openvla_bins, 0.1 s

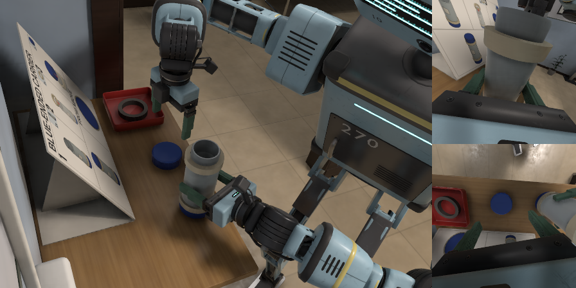R -104 -55 961, -14 71 69, 66 59 -46, 100. L -40 77 914, -75 -42 51, 66 -45 60, 71. Camera 782, 15 -71 -69

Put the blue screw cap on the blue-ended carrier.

125 137 140 132 111 112 233 128 128 128 128 128 128 143
